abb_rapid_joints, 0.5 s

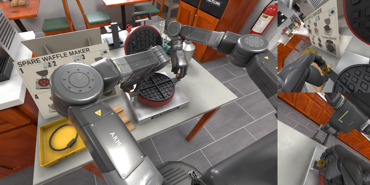R joints 108 15 -103 49 131 -115 -131, 532 -140 916, 0 0 -100, -98 18 0, 19, tips 15 30 124, 25 66 125, 5 62 125, -10 43 56, -22 42 51. L joints 122 20 -111 96 84 -101 133, 529 132 916, 0 0 -100, -46 -89 0, 20, tips 15 -30 124, 23 -66 126, 6 -64 125, -10 -42 56, -22 -41 51. Torso joints 193. Base. Camera 133 266 1394, 59 -25 -77, -39 -92 0
T_ROB_R: MoveAbsJ [108.5,15.2,-103.3,49.1,131.0,-114.8,-131.5], vmax, fine, tool0;
T_ROB_R: g_MoveTo 18.9;
T_ROB_R: Set_thumb [14.7,29.9,124.4];
T_ROB_R: Set_index [24.7,65.6,125.3];
T_ROB_R: Set_middle [5.5,62.2,124.7];
T_ROB_R: Set_ring [-10.4,43.2,55.6];
T_ROB_R: Set_little [-21.8,41.5,50.9];
T_ROB_L: MoveAbsJ [121.5,19.6,-111.4,96.0,84.0,-101.2,133.3], vmax, fine, tool0;
T_ROB_L: g_MoveTo 19.8;
T_ROB_L: Set_thumb [15.0,-30.3,124.0];
T_ROB_L: Set_index [23.4,-65.8,125.5];
T_ROB_L: Set_middle [6.0,-64.3,125.3];
T_ROB_L: Set_ring [-9.9,-42.0,56.3];
T_ROB_L: Set_little [-21.6,-41.1,50.9];
Set_torso [193.1];
Set_base [0.0,0.0,0.0];

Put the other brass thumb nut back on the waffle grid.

T_ROB_R: MoveAbsJ [107.6,15.1,-103.2,49.0,130.3,-114.2,-131.8], vmax, fine, tool0;
T_ROB_R: g_MoveTo 4.0;
T_ROB_R: Set_thumb [16.6,46.3,119.3];
T_ROB_R: Set_index [22.8,56.3,122.5];
T_ROB_R: Set_middle [5.5,56.2,122.1];
T_ROB_R: Set_ring [-10.6,43.0,55.6];
T_ROB_R: Set_little [-21.4,41.5,50.9];
T_ROB_L: MoveAbsJ [120.7,19.6,-111.7,96.2,83.3,-100.7,133.9], vmax, fine, tool0;
T_ROB_L: g_MoveTo 4.8;
T_ROB_L: Set_thumb [16.3,-46.1,119.0];
T_ROB_L: Set_index [22.1,-56.9,123.2];
T_ROB_L: Set_middle [5.9,-55.7,122.2];
T_ROB_L: Set_ring [-10.2,-41.4,56.6];
T_ROB_L: Set_little [-21.2,-41.1,50.8];
Set_base [-0.2,-0.2,0.0];
